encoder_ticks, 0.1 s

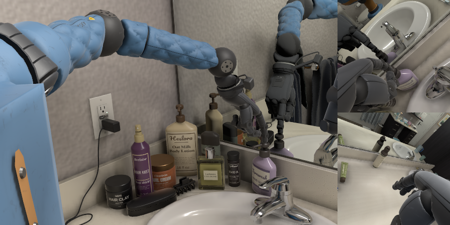R joints 113 4 -81 98 -104 99 -88, 425 66 437, 0 0 -100, 100 0 0, 96, tips 17 -13 122, 29 106 124, 6 107 125, -18 107 121. L joints -48 100 25 68 96 -48 26, 408 702 176, -19 -16 -97, -75 -61 25, 0, tips 35 -77 95, 30 -118 116, 6 -41 64, -13 -38 60. Torso joints 498. Camera 245 -211 531, -3 96 -28, 100 1 -8
3333,2096,1123,3166,861,3178,1042,96,17,-13,122,29,106,124,6,107,125,-18,107,121,1504,3182,2327,2825,3141,1496,2346,0,35,-77,95,30,-118,116,6,-41,64,-13,-38,60,498

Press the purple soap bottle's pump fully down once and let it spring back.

3333,2093,1122,3158,860,3177,1038,96,17,-13,122,29,106,124,6,107,125,-18,107,121,1470,3198,2321,2813,3187,1491,2322,0,35,-78,95,29,-109,118,6,-41,65,-13,-38,59,498
